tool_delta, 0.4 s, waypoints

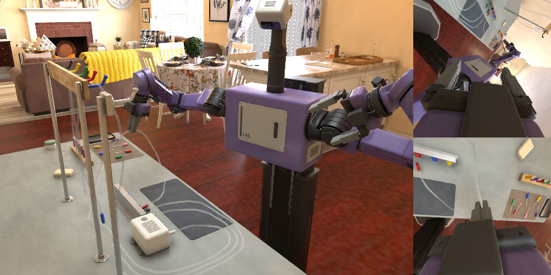R -300 444 1297, -30 95 0, -80 -25 54, 5. L 302 271 828, -63 54 56, -59 -80 11, 94. Base. Camera 674, 0 35 94, 100 0 0

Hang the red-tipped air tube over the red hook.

R594465362483520452495 L500500500 B500500500
